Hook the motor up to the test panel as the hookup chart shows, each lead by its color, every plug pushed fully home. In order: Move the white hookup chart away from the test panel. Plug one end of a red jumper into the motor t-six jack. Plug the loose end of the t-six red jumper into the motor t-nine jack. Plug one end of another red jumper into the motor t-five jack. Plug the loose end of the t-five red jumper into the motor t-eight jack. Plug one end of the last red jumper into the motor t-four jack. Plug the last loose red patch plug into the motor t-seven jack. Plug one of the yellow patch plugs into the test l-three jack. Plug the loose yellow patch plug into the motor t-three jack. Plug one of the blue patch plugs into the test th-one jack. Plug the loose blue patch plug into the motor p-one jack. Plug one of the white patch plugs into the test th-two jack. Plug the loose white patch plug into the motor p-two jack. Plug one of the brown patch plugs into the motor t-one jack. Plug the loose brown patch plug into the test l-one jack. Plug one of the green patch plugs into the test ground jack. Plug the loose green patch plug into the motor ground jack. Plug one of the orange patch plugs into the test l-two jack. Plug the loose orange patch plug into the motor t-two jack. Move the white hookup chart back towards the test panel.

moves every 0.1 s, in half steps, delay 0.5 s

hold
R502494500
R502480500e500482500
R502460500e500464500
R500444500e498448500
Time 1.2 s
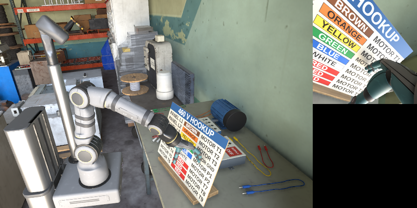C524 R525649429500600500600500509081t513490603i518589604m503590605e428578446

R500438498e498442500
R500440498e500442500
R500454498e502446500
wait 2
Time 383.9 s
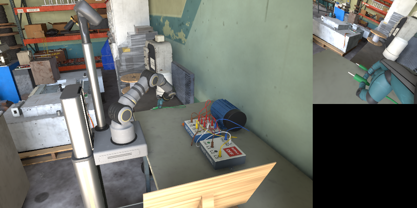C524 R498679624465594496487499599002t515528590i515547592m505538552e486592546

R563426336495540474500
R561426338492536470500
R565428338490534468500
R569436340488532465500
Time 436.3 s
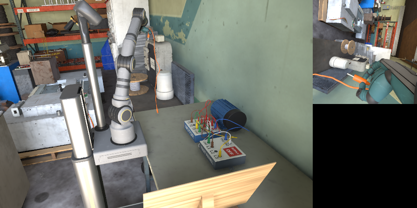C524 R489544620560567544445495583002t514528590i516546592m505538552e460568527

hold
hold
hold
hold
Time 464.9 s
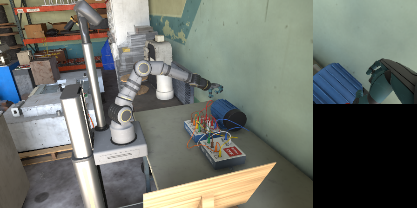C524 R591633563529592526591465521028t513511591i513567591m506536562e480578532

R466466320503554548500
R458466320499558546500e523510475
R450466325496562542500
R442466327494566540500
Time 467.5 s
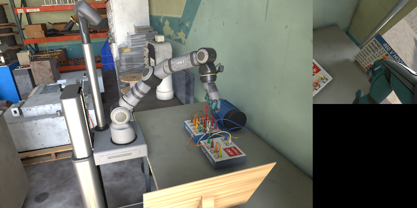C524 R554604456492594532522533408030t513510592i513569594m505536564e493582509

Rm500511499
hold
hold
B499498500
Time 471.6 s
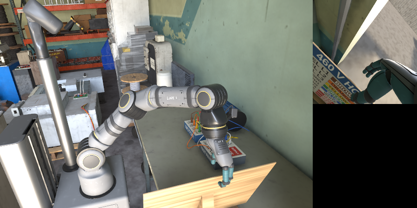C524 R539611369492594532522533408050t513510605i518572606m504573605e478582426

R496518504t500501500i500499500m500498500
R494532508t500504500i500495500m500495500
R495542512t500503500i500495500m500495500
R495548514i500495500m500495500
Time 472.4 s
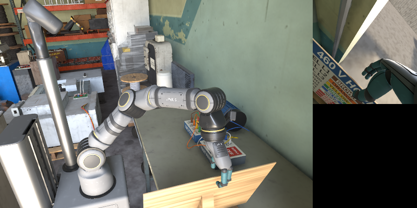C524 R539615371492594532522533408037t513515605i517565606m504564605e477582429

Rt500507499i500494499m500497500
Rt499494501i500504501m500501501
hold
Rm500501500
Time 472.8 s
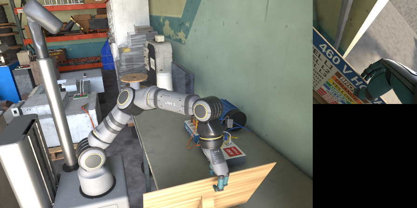C524 R538622373492594532522533408026t513521604i517558605m504560605e475581432

hold
Rt500503500i500496500m500496500
Rt500505500i500494500m500495500
Ri500494500m500495500
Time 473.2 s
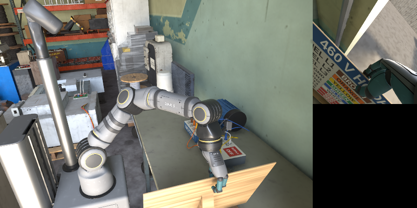C524 R538623373492594532522533408023t513522604i517557605m504558606e475581433

Rt500504500i500494500m500494500
Rt500504500i500494500m500495500
Ri500494500m500495500
Rt500504500i500493499m500494499
Rt500504500i500493500m500495500
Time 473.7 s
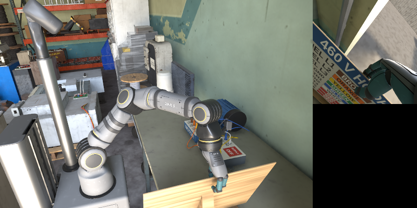C524 R538623373492594532522533408019t513523604i517555606m504555605e475581433

Rt500504500m500495500
Rt500504500i500499500m500495500
Rt500504500i500500499m500500499
Rt501507497i499492497m500497498
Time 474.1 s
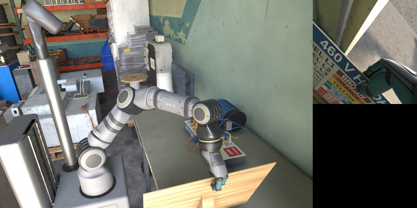C524 R538623373492594532522533408009t513527604i517548606m504549605e475581433

Rt502522490i498482492m500492495
Rt505533480i497473486m501487493
Rt505535478i497472484m501486492
hold
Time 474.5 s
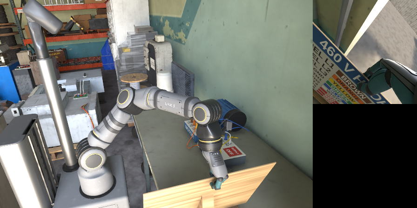C524 R538623373492594532522533408002t513531605i518545606m504545606e475581433

hold
R497494516i497473483
R494490530
R490486545e480492533
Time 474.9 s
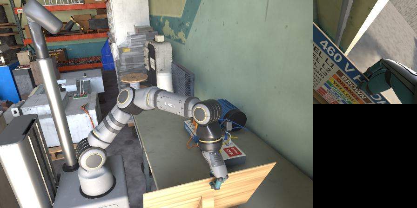C524 R538623373492594532522533408000t513533604i518543606m501544605e475581433

R489486553
R487484555
R489480553
R490468541
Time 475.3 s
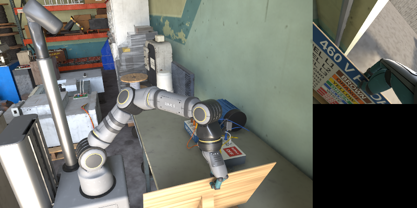C524 R538623373492595532522533408000t513533604i518543606m503544605e474581434

R494454528500498500500
R491440517500496500500t506536477
R482434509500492500500
R473442512502488500500
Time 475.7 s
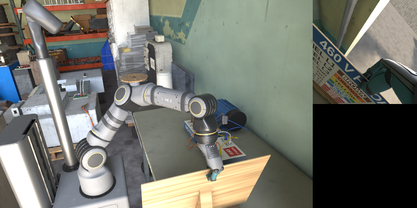C524 R536621381493595531522532408000t513533604i518543606m504543605e471579439

R463460516500480500500
R453476527500474500500
R446488535500466502500
R440492545502458502500e417472521
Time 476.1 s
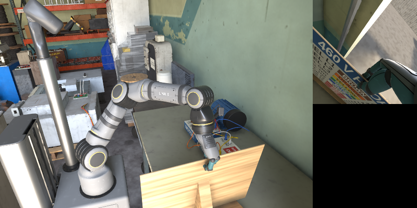C524 R535615385492595531523532408000t513533604i518542605m504544605e468577440

R437496552502452502500
R439496560502446502500
R444498567502442502500
R450496571502440502500
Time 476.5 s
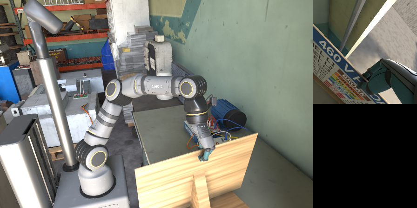C524 R530610388490595530533531411000t513533604i518542605m504544605e460573442

R458496574502440502500
R464494576500440502500
R472494580500440502500
R479494581500440502500
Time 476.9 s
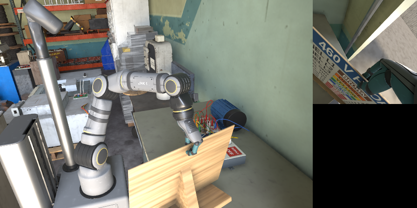C524 R520609396482595526553532422000t513533604i518542605m504544605e447570446

R485494583502440502500
R491494583502440502500
R497494584502440500500
R503494586500440500500
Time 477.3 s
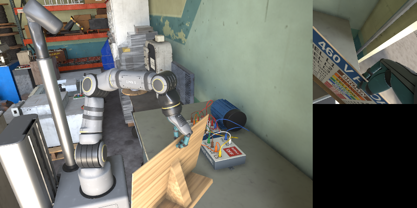C524 R514610407475595520575532442000t513533604i518542605m504544605e437571451

R509494588500440500500
R515494589500440502500e489488477
R523494593502442502500e500484468
R531494592502442502500e512482461
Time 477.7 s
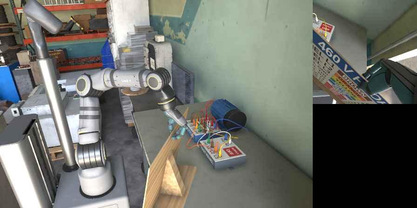C524 R511610419470595511589532468000t513533604i518542605m504544605e431572453

R539494590502444502500e526480456
R543494584500448500500e535482454
R544494576500456500500
R542494564502462500500
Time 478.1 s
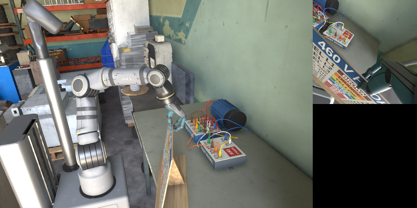C524 R512610433468595500595532497000t513533604i518542605m504544605e429571451

R537492554502470500500
R530492540502476500500
R524496529502484500500
R515514517
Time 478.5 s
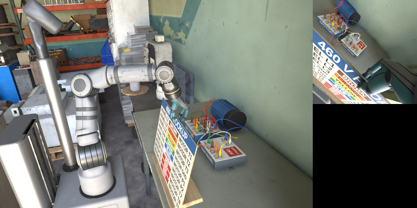C524 R518610446468594491591533524000t513533604i518542605m504544605e433568445

R508532508
R504548502500498500500
R506552502
R516544507
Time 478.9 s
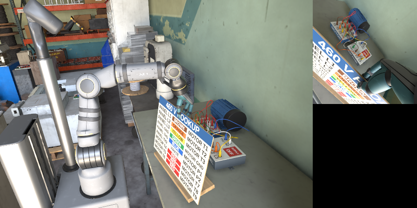C524 R523610454470594486586533538000t513532604i518542605m504544605e439567441

R529534512
R541522518
R549516519t505536477m501488494
R549512521
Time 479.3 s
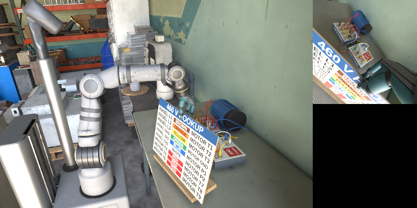C524 R525615456471595486585533541000t513532604i518542605m504544605e440567441

R547512519
R533508514
R520502507
hold
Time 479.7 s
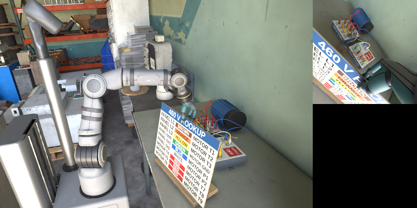C524 R529621458471595486585532541000t513533604i518542605m504543605e445570446

Rm503487493
hold
hold
hold
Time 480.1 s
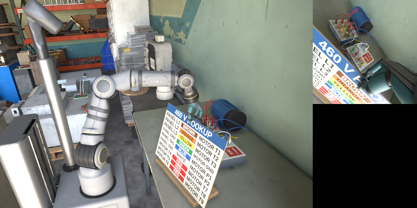C524 R535623461470594486585533541000t512533604i518542605m501543605e450573450

hold
R500496498
hold
hold
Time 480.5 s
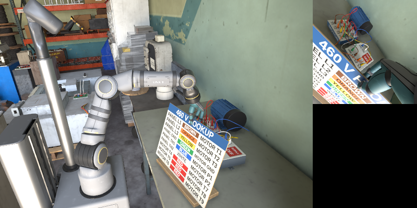C524 R536623461471595486585533541000t512533604i518542605m503543606e451573450

R498500496t503528485i498479489m501490494
Rt501511496i499493497m500497498
Rt500499500i500501500m499500500
Ri500501500m499501500
R500500498t500498500i500501500m500501500
Rt500498500i500501500m500502500
Rt500494500i500506499m500506499
Rt500490500i500515499m500513499
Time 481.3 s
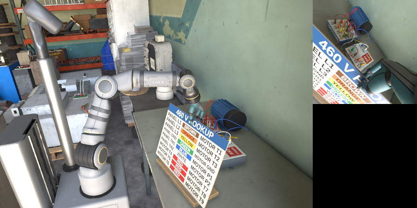C524 R536623461471595486585532541000t513532604i517544606m504544606e451573450

Rt500485500i500520497m500518498
Rt500483500i500519499m500517499
Rt500481500i500516500m500517500
Rt500486500i500511501m500512501
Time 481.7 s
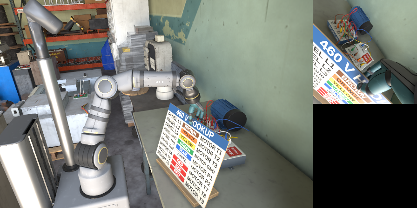C524 R536623461471595486585533541005t512530604i518547606m503547606e451573450

hold
hold
hold
hold
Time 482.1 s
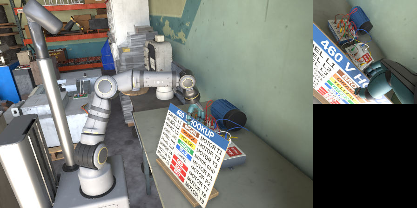C524 R536623461471595486585533541039t512514604i518567604m503565604e451573450

hold
hold
R502498498
R504490500
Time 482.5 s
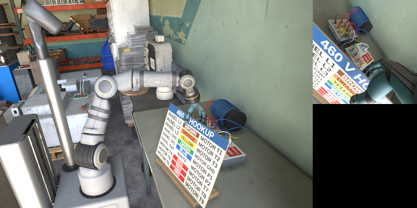C524 R536623461471595486585533541060t512503604i518575605m503575605e451573450

R506480502
R512462505
R516446507
R520430507
R520424507
R508428502
R492438494
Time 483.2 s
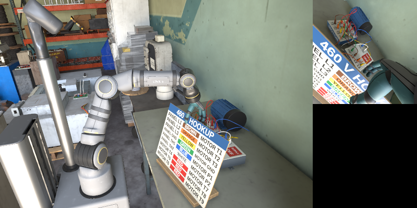C524 R536621461471595486585533541060t512503604i518575605m503575605e451573450

R467454484e471482486
R442466473e443468477
R424474468
R418478469
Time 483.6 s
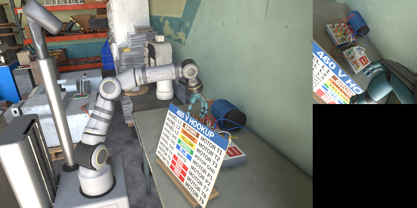C524 R539610463471595486585533541060t512503604i518575605m503575605e456575450

R426482474
R443490479
hold
R484500493
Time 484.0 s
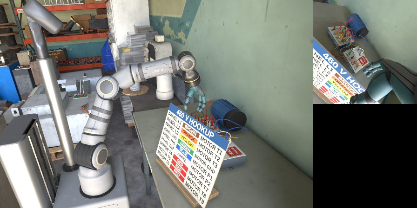C524 R533604460471595486585532541060t512503604i518575605m503575605e450571447

hold
R498500498
hold
hold
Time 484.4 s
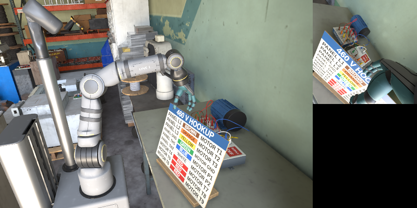C524 R523602457471595486585532541060t512503604i518575605m503575605e440566438

hold
hold
hold
hold
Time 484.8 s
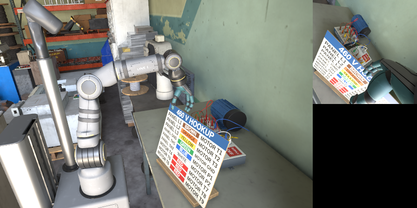C524 R522602456471595486585532541060t512503604i518575605m503575605e439566437

hold
hold
hold
hold
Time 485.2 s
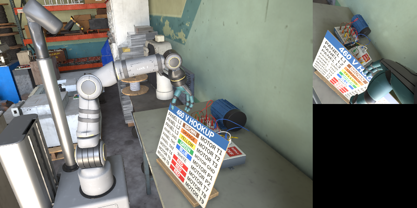C524 R522602456471595486585533541060t512503604i518575605m503575605e439566437

hold
hold
hold
hold
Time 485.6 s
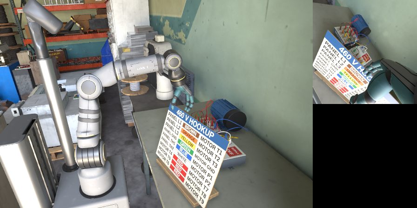C524 R522602456471595486585533541060t512503604i518575605m503575605e439566437

done
